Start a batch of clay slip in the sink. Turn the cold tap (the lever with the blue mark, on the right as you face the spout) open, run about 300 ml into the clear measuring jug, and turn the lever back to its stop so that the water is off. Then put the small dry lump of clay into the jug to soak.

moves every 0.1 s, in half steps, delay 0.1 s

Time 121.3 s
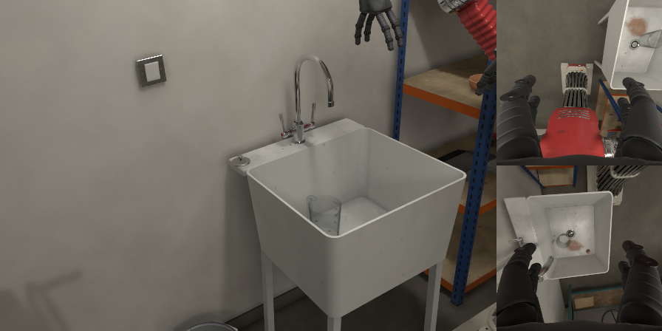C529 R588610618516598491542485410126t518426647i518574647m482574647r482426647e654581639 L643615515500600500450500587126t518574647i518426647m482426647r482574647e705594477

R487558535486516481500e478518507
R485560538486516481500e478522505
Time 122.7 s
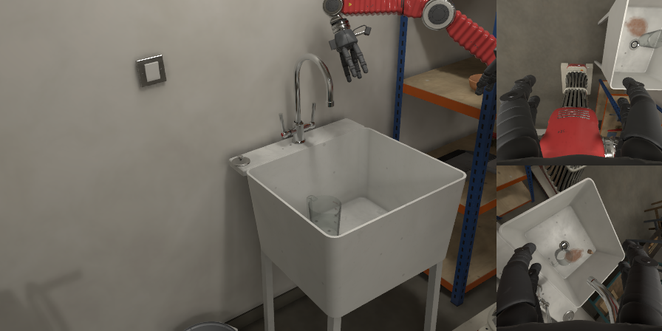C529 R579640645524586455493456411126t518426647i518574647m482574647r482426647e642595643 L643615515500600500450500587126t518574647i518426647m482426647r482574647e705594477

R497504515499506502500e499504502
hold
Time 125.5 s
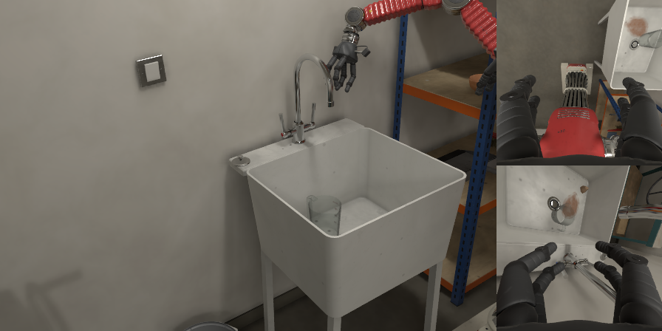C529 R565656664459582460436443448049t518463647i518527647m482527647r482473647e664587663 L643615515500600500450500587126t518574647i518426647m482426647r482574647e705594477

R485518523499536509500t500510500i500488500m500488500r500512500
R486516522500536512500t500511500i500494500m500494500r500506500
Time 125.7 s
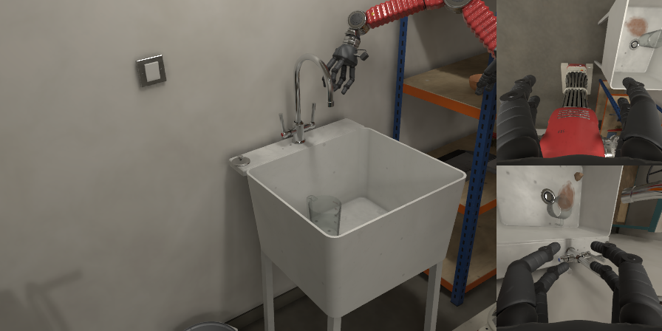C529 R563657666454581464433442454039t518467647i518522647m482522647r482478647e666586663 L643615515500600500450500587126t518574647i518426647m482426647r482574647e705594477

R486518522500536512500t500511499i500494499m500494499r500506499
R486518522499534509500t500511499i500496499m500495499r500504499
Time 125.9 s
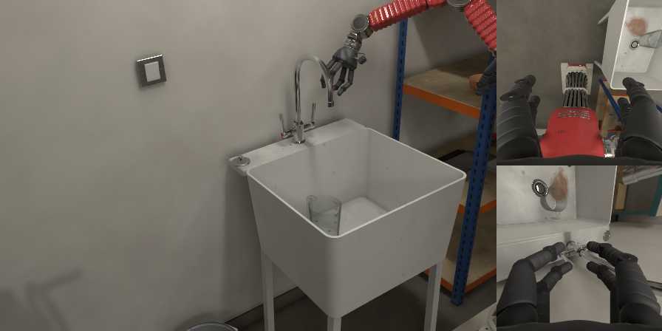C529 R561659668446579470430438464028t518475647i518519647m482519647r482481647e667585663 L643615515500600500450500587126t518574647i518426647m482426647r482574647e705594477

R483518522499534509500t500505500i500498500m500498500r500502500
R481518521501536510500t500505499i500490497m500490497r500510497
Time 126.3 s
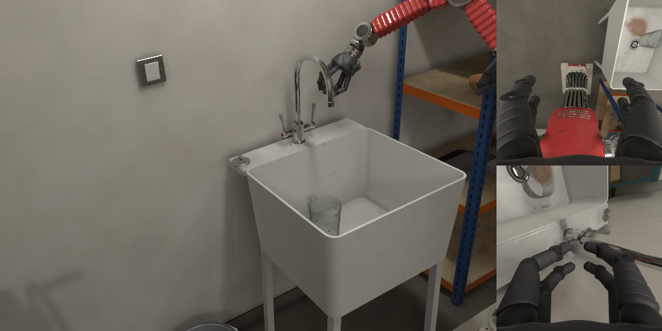C529 R557664673435575485428433482014t518482646i518512645m482512645r482488645e666584661 L643615515500600500450500587126t518574647i518426647m482426647r482574647e705594477

R486516522499534509500t500504499i500495499m500496499r500504499
R485514519500532507500t500512496i500483493m500483493r500517493
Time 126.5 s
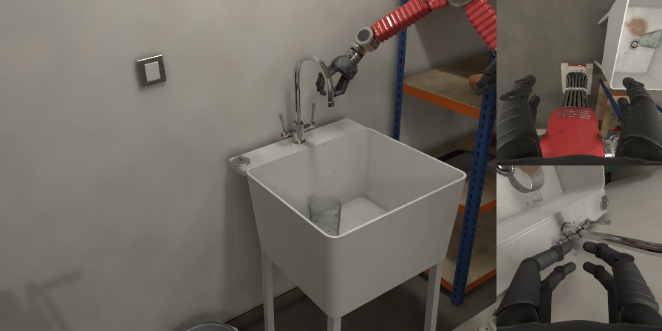C529 R555666676431572493428431492013t518484646i518513646m482513646r482487646e665584660 L643615515500600500450500587126t518574647i518426647m482426647r482574647e705594477

R489512514500526507500t500501501i500502501m500502501r500498501
R493508510500518507500t500498502
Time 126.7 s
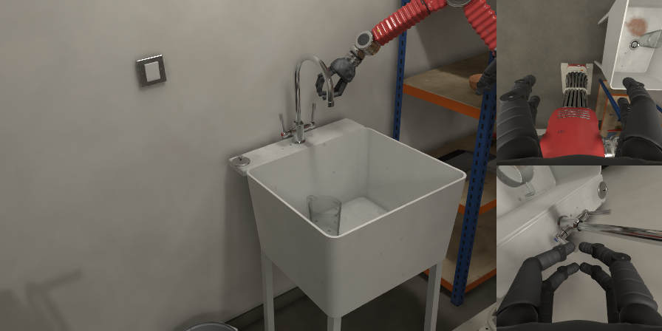C529 R554667677429571500429429499000t518489644i518505643m482507644r482493644e664584658 L643615515500600500450500587126t518574647i518426647m482426647r482574647e705594477

R497504508
Rm500504501
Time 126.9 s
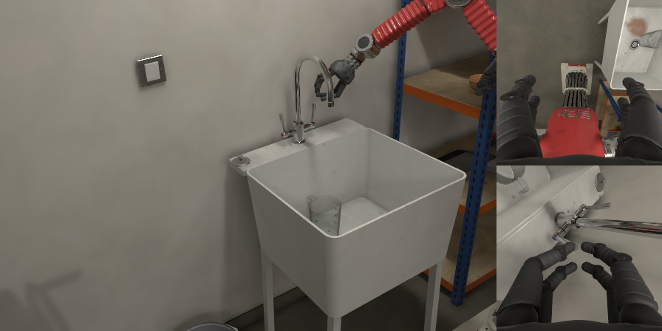C529 R553668678428569502431428502012t518486647i518514646m482514647r482486647e663584658 L643615515500600500450500587126t518574647i518426647m482426647r482574647e705594477

R500496500500500500500r500499500
hold
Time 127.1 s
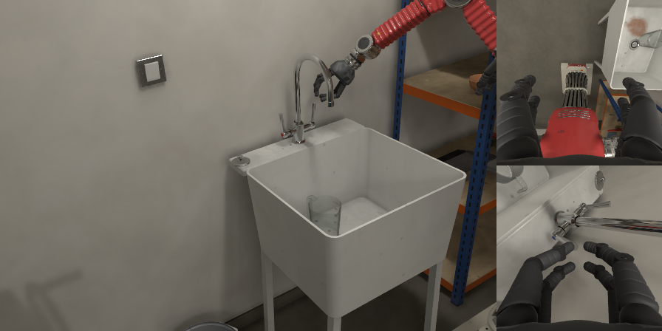C529 R553668678428569502431428502014t518485647i518515647m482515647r482485647e663584658 L643615515500600500450500587126t518574647i518426647m482426647r482574647e705594477

R500498500
R488510500
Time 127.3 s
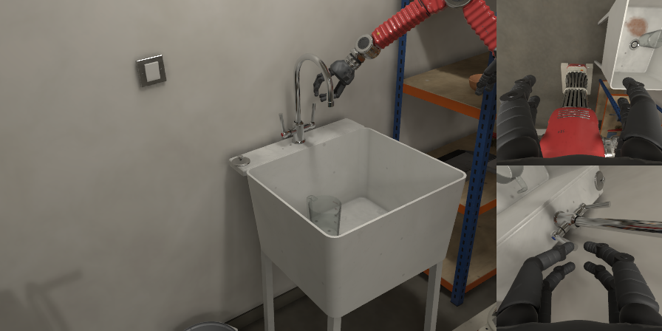C529 R553668678428569502431428502014t518485647i518515647m482515647r482485647e663584658 L643615515500600500450500587126t518574647i518426647m482426647r482574647e705594477

R477522499
R468528501
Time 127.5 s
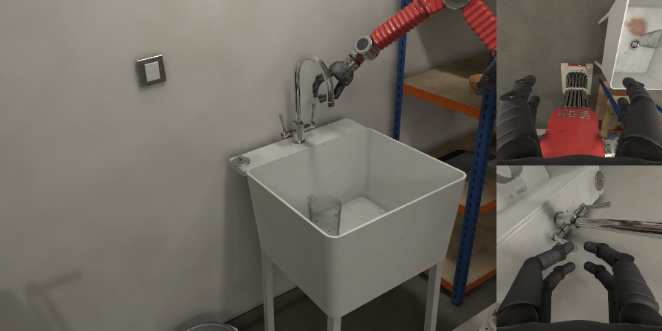C529 R550671678428570502430428502014t518485647i518515647m482515647r482485647e660586658 L643615515500600500450500587126t518574647i518426647m482426647r482574647e705594477

R467528500
R468526501
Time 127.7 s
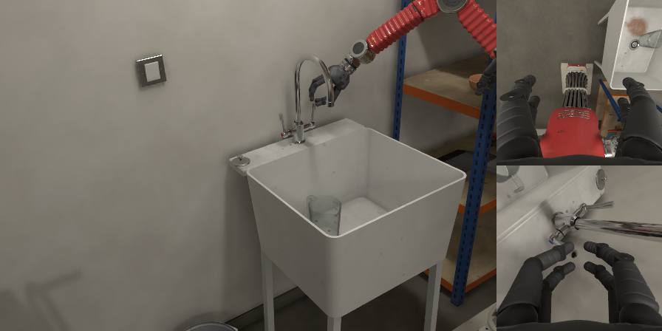C529 R546674678428570502430428502014t518485647i518515647m482515647r482485647e657589658 L643615515500600500450500587126t518574647i518426647m482426647r482574647e705594477

R474524500500500500500
R487514494506494499500
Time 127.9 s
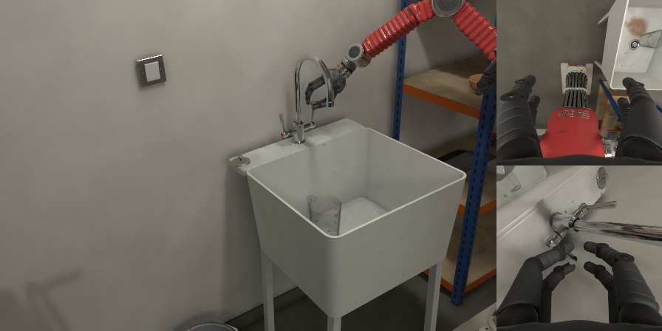C529 R544676678428570502430428502014t518485647i518515647m482515647r482485647e654592658 L643615515500600500450500587126t518574647i518426647m482426647r482574647e705594477

R500504488512488500500
R507498485519482500500
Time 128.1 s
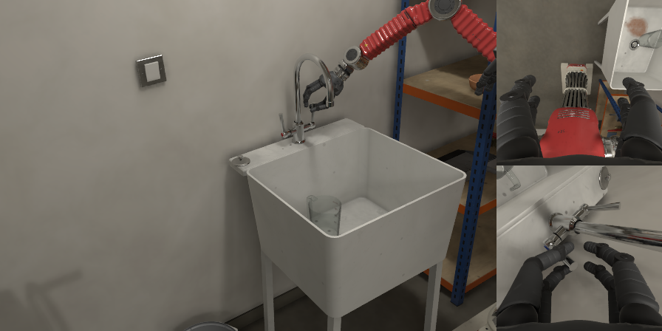C529 R543677677428570502430429496014t518485647i518515647m482515647r482485647e653592658 L643615515500600500450500587126t518574647i518426647m482426647r482574647e705594477

R510498485522480500500
R508500484522478500500
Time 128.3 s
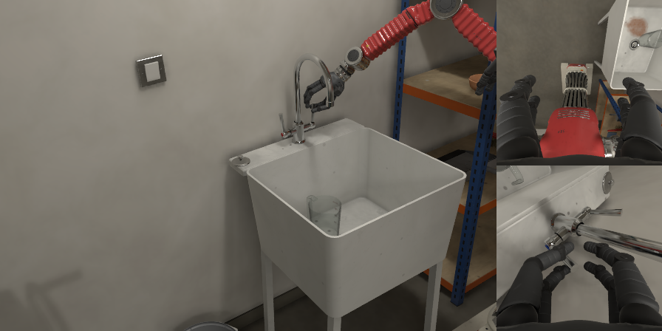C529 R544677676428570503431429485014t518485647i518515647m482515647r482485647e654592658 L643615515500600500450500587126t518574647i518426647m482426647r482574647e705594477

R509500479522478500500
R511500476523476498500
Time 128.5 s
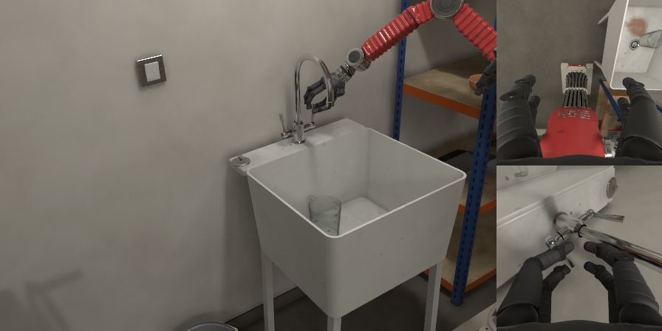C529 R545678674428569503432431475014t518485647i518515647m482515647r482485647e655591658 L643615515500600500450500587126t518574647i518426647m482426647r482574647e705594477

R511502476523476498500
R511504476524474499500
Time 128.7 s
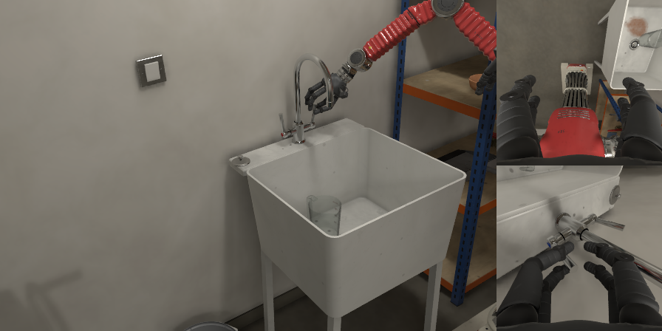C529 R546678672428569503435434463014t518485647i518515647m482515647r482484647e655591658 L643615515500600500450500587126t518574647i518426647m482426647r482574647e705594477

R510506478525474497500
R510506478525474497500
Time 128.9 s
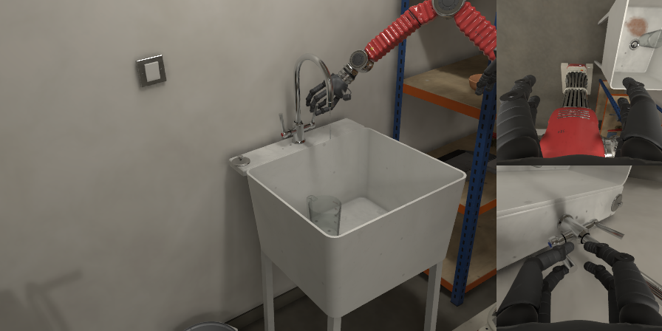C529 R547678671428569503439438451014t518485647i518515647m482515647r482483647e655590658 L643615516500600500450500587126t518574647i518426647m482426647r482574647e705594477

R510508478525474497500r500502500
R511510479524474499500r500503500
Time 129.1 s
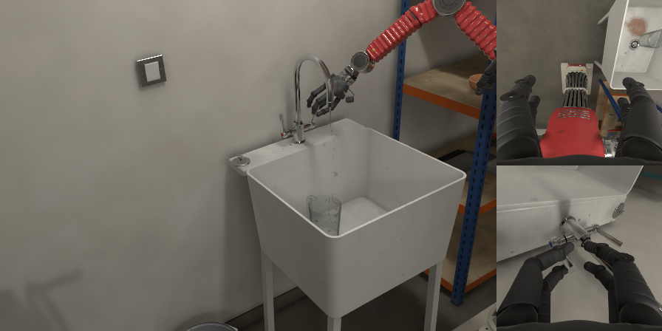C529 R547679669428569503443444440014t518485647i518515647m482515647r482483647e656590658 L643615515500600500450500587126t518574647i518426647m482426647r482574647e705594477

R510510480524474499500r500504499
R510510480525474497500
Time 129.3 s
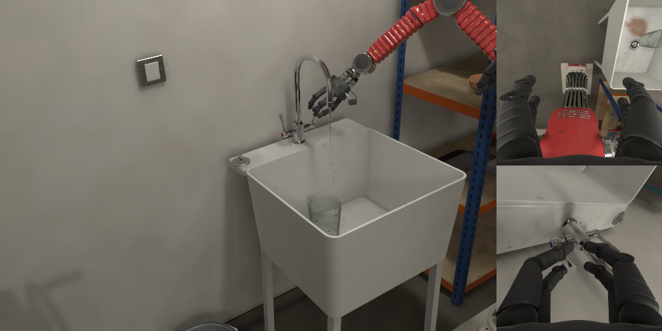C529 R548680668428569503449450430014t518485647i518515647m482515647r482483647e656590658 L643615515500600500450500587126t518574647i518426647m482426647r482574647e705594477

R510512480525474497500r500505499
R510512480525474497500
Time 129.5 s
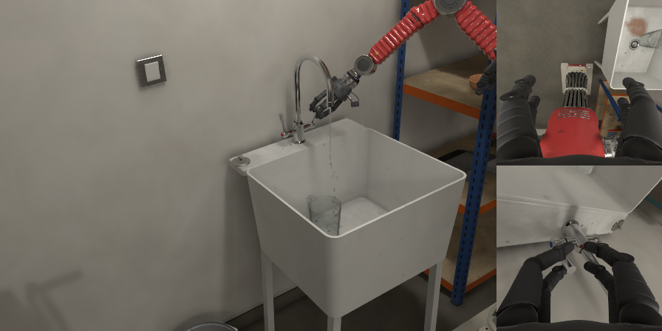C529 R549681666428569503456457421014t518485647i518515647m482515647r482483647e656589657 L643615515500600500450500587126t518574647i518426647m482426647r482574647e705594477

R512514482525474497500r500506499
R511514483524474499500r500506498
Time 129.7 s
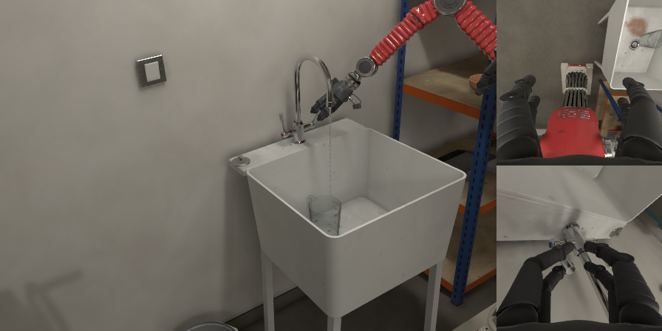C529 R550683664428569503465468412014t518485647i518515647m482515647r482483647e656589657 L643615515500600500450500587126t518574647i518426647m482426647r482574647e705594477

R513514484523476498500
R511514486521478497500r500506498
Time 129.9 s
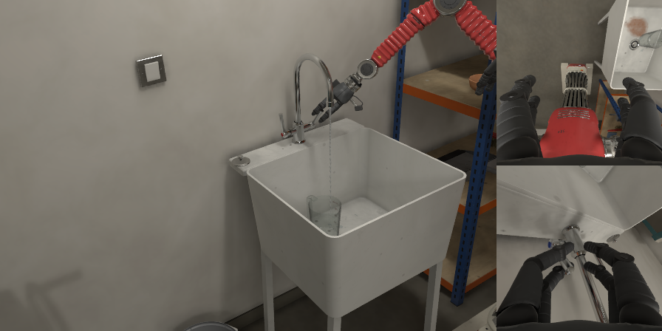C529 R551684663428569503471473408014t518485647i518515647m482515647r482484647e656589657 L643615515500600500450500587126t518574647i518426647m482426647r482574647e705594477

R510514488523478498500r500506498
R511516486520478499500
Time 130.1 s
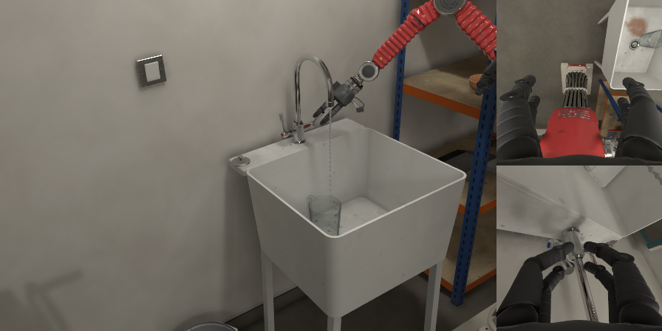C529 R551685662428569503478481404014t518485647i518515647m482515647r482484647e655589656 L643615515500600500450500587126t518574647i518426647m482426647r482574647e705594477

R512516489518480498500r500506498
R509510494511488498500
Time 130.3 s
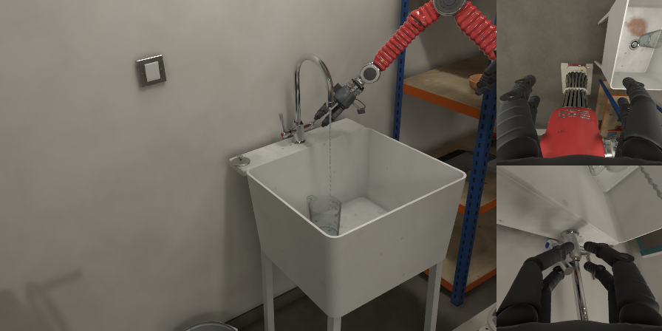C529 R552686661428569502485488402014t518485647i518515647m482515647r482485646e655589656 L643615515500600500450500587126t518574647i518426647m482426647r482574647e705594477

hold
Rr500505499
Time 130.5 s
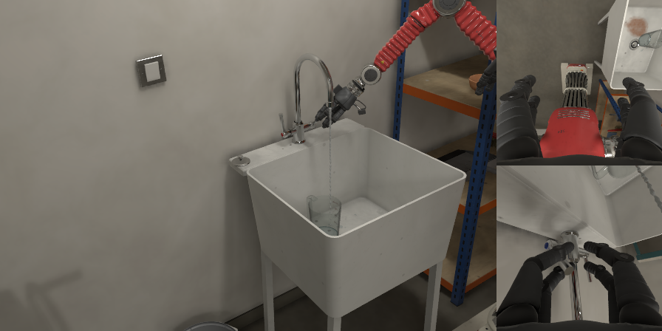C529 R552687661428569502487490401014t518485647i518515647m482515647r482485646e655589656 L643615515500600500450500587126t518574647i518426647m482426647r482574647e705594477

hold
hold
